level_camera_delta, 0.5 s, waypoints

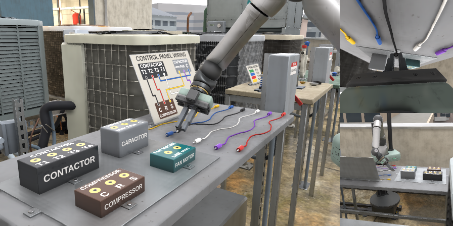R 40 282 937, -44 72 -53, 87 19 -45, 11. Base. Camera 328, 0 25 97, 100 -1 0

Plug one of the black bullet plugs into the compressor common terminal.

R406452419548453543489 B500500500
